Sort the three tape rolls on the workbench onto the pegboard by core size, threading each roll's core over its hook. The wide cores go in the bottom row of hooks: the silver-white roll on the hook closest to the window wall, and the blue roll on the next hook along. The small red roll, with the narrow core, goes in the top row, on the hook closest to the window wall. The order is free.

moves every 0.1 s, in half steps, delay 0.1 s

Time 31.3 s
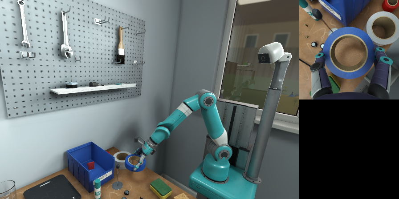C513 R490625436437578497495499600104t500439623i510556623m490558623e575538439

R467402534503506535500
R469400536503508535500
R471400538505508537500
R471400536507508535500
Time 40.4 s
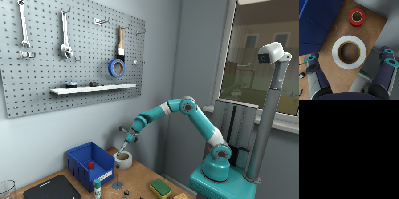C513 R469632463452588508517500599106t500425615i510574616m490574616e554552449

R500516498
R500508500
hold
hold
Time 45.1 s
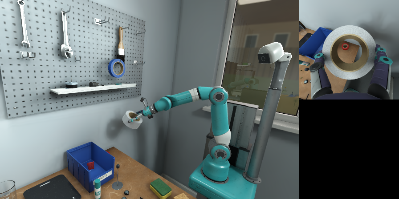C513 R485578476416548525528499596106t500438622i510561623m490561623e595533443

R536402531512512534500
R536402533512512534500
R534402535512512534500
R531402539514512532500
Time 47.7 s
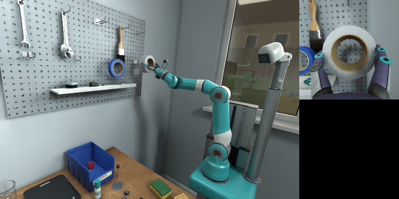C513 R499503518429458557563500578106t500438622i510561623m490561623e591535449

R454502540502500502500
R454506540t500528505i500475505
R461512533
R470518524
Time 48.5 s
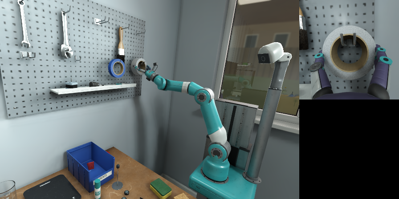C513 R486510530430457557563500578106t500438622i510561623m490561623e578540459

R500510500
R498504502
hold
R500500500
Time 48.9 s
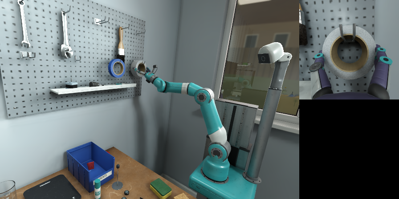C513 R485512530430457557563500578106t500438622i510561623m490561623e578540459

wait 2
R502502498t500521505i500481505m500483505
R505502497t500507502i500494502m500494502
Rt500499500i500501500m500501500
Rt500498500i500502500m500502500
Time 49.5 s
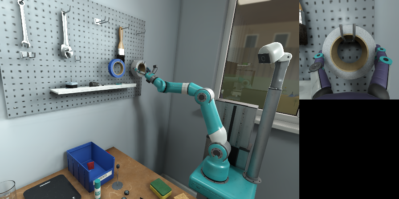C513 R486512530430457557563500578106t500437621i510561623m490561623e579539458

Rt500498499i500503499m500503499
Rt500497499i500503499m500504499
Rt500489493i500511493m500512493
Rt500490494m500510494
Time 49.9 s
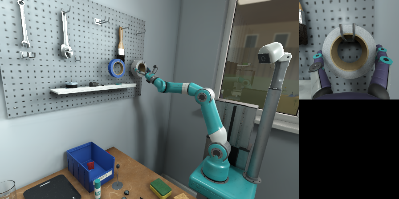C513 R486512530430457557563500578106t500433620i510565622m490565622e579539458

Ri500508495
Rt500498498
hold
hold
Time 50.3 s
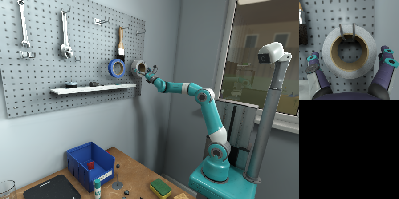C513 R486512530430457557563500578106t500425615i510574616m490574616e579539458

R507498495
R514500488
R526502475
R533506466498500498500t500502502i500496503m500495503
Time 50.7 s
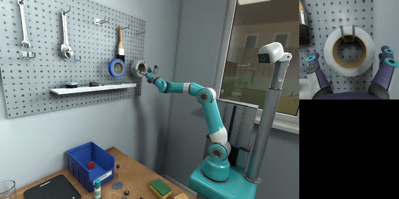C513 R489513527430457557563500578106t500425615i510574616m490574616e582538456

R537516453495498493500t500509506i500488507m500487507
R538530445493496489500t500510507i500488507
R528546439490492485500t500511506i500488505m500489505
R516562440487490478500t500511503i500489502m500490502
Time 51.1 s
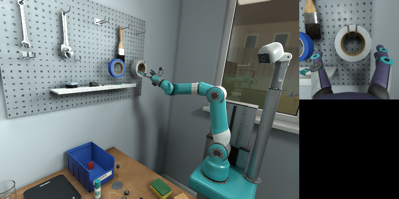C513 R496519516425465557561499580106t500434621i510563622m490563622e593534447

R500576441485488474500t500510502i500489501m500486501
R487586446484486470500t500507500i500488500m500488500
R476592452484486468500t500506500i500490500m500490500
R470594455484486468500t500509500i500496500m500496500
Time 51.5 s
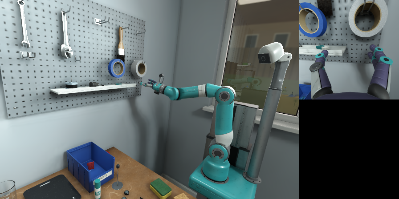C513 R494537504415488552553496585090t500445623i510549623m490548623e599533443

R461594460485486466500t500508500i500497500m500497500
R454594465485486466500t500500501i500497500m500497500
R450592469486486468500t500507501i500489500m500490500
R446590470488488468500t500502499i500499500m500500499
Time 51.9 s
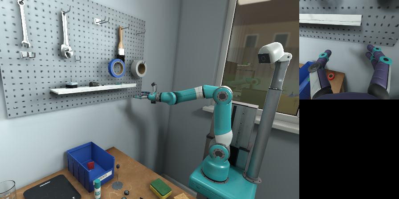C513 R485558496411514543543494590080t500450624i510544623m490544623e594534445

R441590474488488468500t500503499m500502500
R439588475488488470500
R438588477490488472500
R437588475492490473500
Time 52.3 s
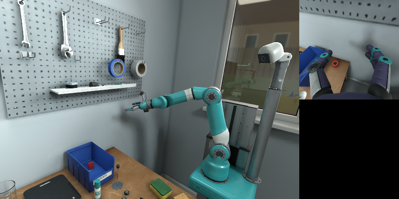C513 R473578491413537534534493594078t500453623i510545623m490545623e580537449

R437590477492490473500
R436588479492490473500
R438590477493492475500
R438592477493492477500
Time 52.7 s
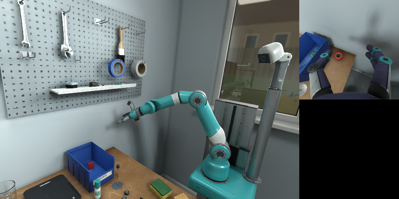C513 R459597486421555525526492596078t500453623i510545623m490546623e564545453

R440592480493492477500
R442592480493492477500
R444590480495492479500
R448588481496494481500
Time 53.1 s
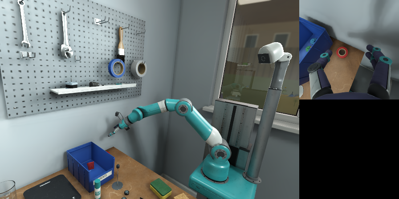C513 R447618482430569518519493598078t500453623i510545623m490546623e547560455

R458584482496496483500
R466578483496496485500
R475564489495496489500
R483552492497498494500
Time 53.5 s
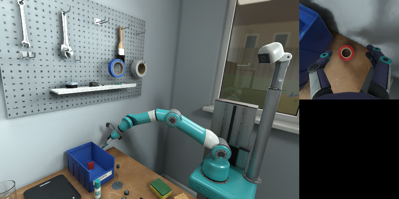C513 R439634478438577514515494599078t500453623i510545623m490546623e537576456

R491538495499500496500
R494524497
R498512498
R500506500
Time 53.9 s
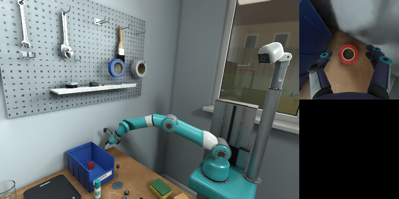C513 R438641478440579514515494599078t500453623i510545623m490546623e535581456

R500502500
hold
hold
R500508500
R500520500
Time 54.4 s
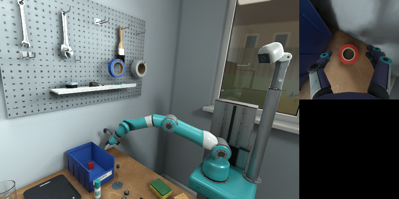C513 R438641478440578514515494599078t500453623i510545623m490546623e535582456

R502534500
R502540500
R502538500
R502532500
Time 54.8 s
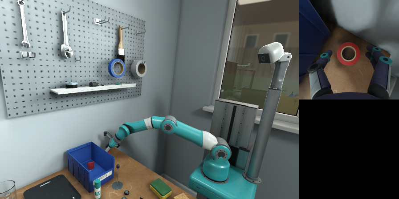C513 R438648478440579514515494599078t500453623i510545623m490546623e534585456

R502520498
R500508498
hold
R500500500
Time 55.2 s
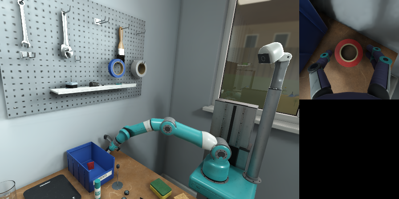C513 R438652477440579514515494599078t500453623i510545623m490546623e533586456

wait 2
Rt500508500i500492500m500492500
Rt500512500i500489500m500489500
Ri500489500m500489500
Rt500507500i500495500m500490500
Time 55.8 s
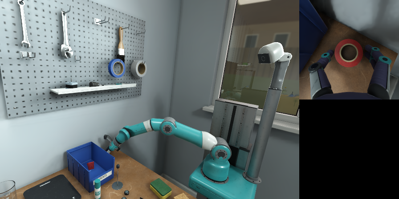C513 R439652477440578514515494599063t500461623i510538623m490539623e533586456

Rt500504500i500495500m500495500
Rt500492500i500500499m500495500
Rt500498500i500496500m500496500
Rt500510499i500490499m500489499
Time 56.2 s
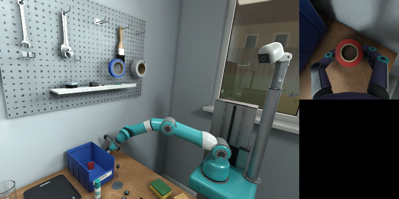C513 R439652478440578514515494599061t500460623i510535623m490535623e533586456

Rt500524496i500481497m500481497
Rt500525495i500480496m500479496
Rt500525494i500478495m500478495
hold
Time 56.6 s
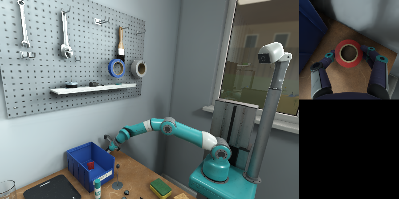C513 R439652477440578514515494599053t500464622i510531623m490532623e533586456

Rt500522495i500480496m500479496
Rt500521495i500481496m500480496
Rt500520496m500481496
R498498500t500519497i500482497m500482497
R498490500i500483497e500490500
R500474500e500474500
R500460500m500483497e500462500
R500450500e502456500
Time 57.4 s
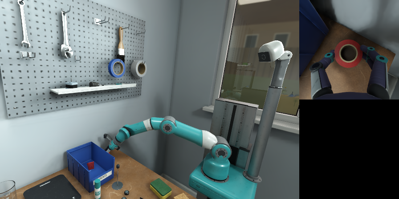C513 R438648477440579514515494599054t500464622i510531623m490532623e533581456

R500450500e502454500
R500456500e500458500
R500460500e500460500
R500460500e500460500
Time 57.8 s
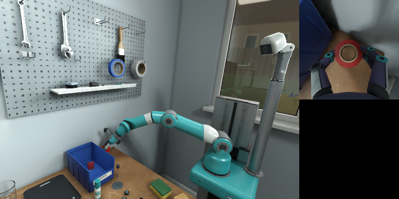C513 R438637477440579514515494599054t500464622i510531623m490532623e534572456

R500458500e500460500
R500462500e500460500
R500460500e500458500
R500458500e500456500
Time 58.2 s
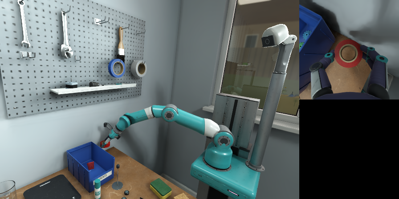C513 R438629477440579514515494599054t500464622i510531623m490532623e534563456

R500456500e500456500
R500456500e500456500
R500458500e500458500
R500466500e498462500
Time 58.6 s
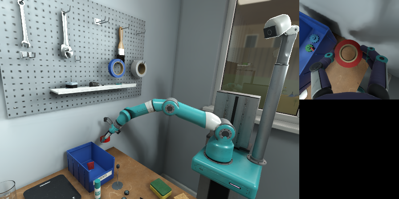C513 R438620477440579514515494599054t500464622i510531623m490532623e534553456

R500480500e498474500
hold
hold
hold
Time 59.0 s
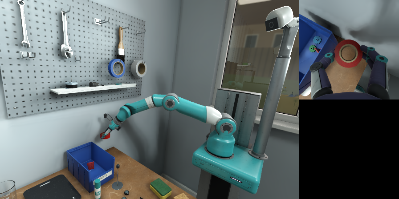C513 R438616478440579514515494599054t500464622i510531623m490532623e533550456

hold
hold
R505490497
R511480495
R519462491500498502500
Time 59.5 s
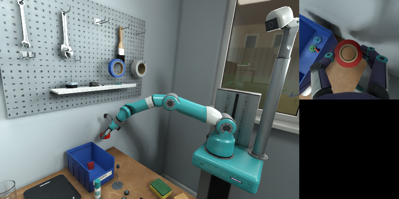C513 R439615477439578514515494599054t500464622i510531623m490532623e534547456

R526446487
R536428485499500504500
R545416484499500506500
R553408485499500508500
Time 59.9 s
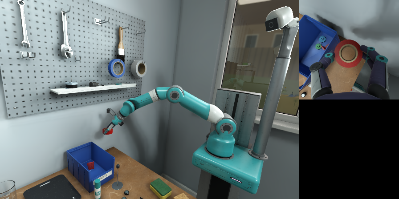C513 R445602474437577513515495599054t500464622i510531623m490532623e542531454

R556404488501500510500
R556402489500502512500
R556402491502502514500
R555402497504502519500
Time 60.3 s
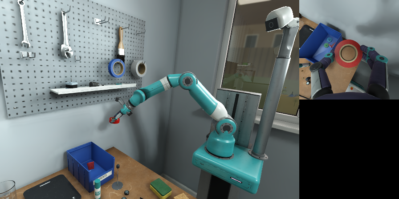C513 R457582472431571514516496599054t500464622i510531623m490532623e557513450

R552400501503504521500
R550400505503504523500
R547400508505504525500
R545400512507506525500
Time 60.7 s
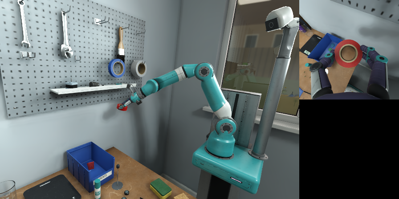C513 R469557472419556518519496598054t500464622i510531623m490532623e575503447

R542400516508508527500
R538400519508508529500
R535398525508508529500
R532398529510510530500
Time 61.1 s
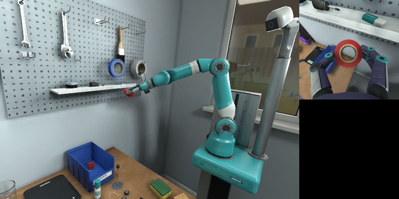C513 R477538476411539525525495597054t500464622i510531623m490532623e589498444

R528398530510510532500
R526400532510510532500
R525400536512512530500
R523400539512512530500
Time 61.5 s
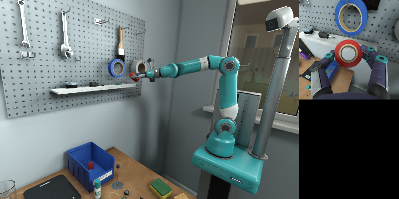C513 R483516482407517533533495594054t500464622i510531623m490532623e598497442

R521400541512512530500
R521400541512512530500
R520400545514514530500
R520402547514516530500
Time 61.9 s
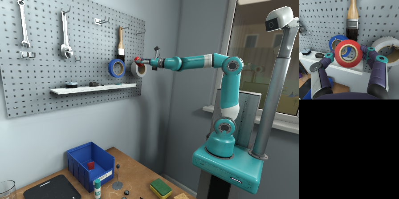C513 R487494491410493542542495590054t500464622i510531623m490532623e599497442

R520404549514516530500
R519406553514516530500
R518408557514516528500
R518414561516518528500
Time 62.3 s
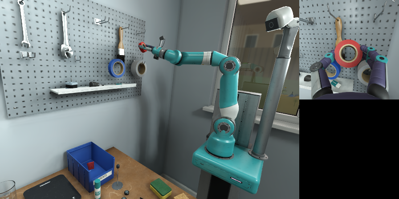C513 R492472503419470550553496584054t500464622i510531623m490532623e595498445

R518420561516518528500
R516430557515516524500
R515444551513516522500
R513460538510512515500
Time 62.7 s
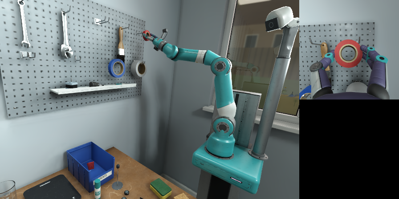C513 R496454516435448555565499576054t500464622i510531623m490532623e587500451

R509476525507508511500
R506486515
R501496506502502502500
R500498502
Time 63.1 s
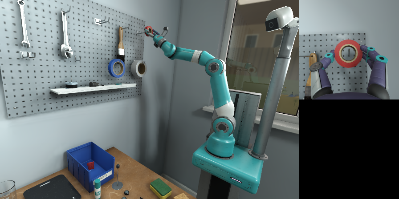C513 R497451520439444556568500574054t500464622i510531623m490532623e584501453

hold
hold
hold
R495500503
R491498507
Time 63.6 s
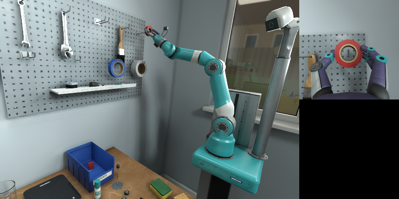C513 R497451520439443556568500573054t500464622i510531623m490532623e584501453

R484498514
R479498519502500502500
R475498523
R470500524
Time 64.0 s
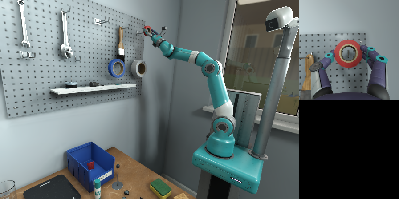C513 R494450524440442555568500573054t500464622i510531623m490532623e578503457

R470504524
R473506523
R477512519
R482516516
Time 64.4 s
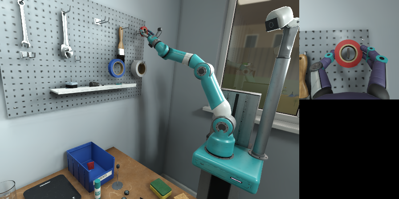C513 R488451529440442555568500573054t500464622i510531623m490532623e572508462

R488518511
R491518507
R494518503
R496512501
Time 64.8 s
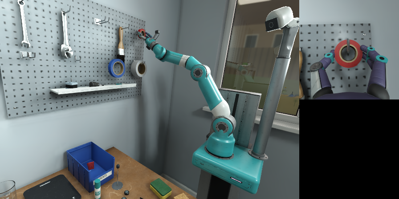C513 R485455531440442555568500573054t500464622i510531623m490532623e570509464

R500506502
hold
R500502500
hold
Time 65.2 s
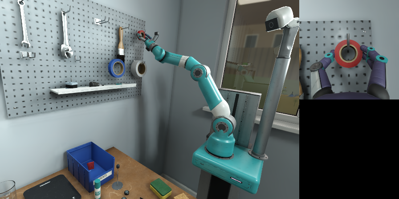C513 R485456531440442555568500573054t500464622i510531623m490532623e570509464

hold
hold
R502500498t500515498i500487498m500487498
Rt500505500i500496500m500496500
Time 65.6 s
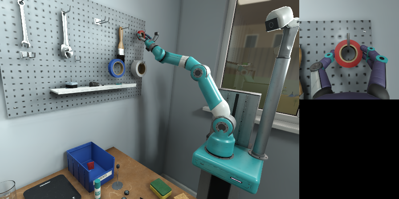C513 R485456531440442555568500573054t500464622i510531623m490532623e570509463

R502500498t500499500i500501500m500501500
Rt500498500i500502500m500502500
Rt500497500i500503500m500503500
Rt500496500i500504500m500504500
Rt500489500i500514500m500513500
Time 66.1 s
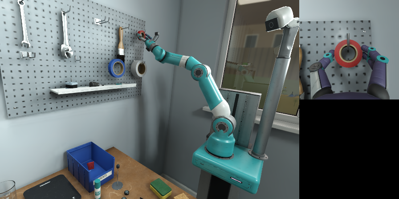C513 R485457531440442555568500573061t500460622i510534623m490535623e571508463

Rt500488500i500516500m500515500
R502498498t500492500
R507500493
R516502488
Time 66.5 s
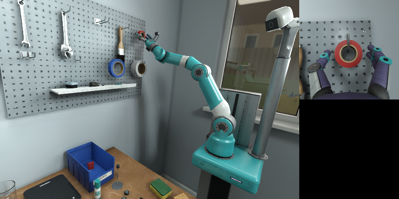C513 R486457530440442555568500573086t500450623i510550623m490549623e571508462

R527504477
R539506467
R553510455
R559512450
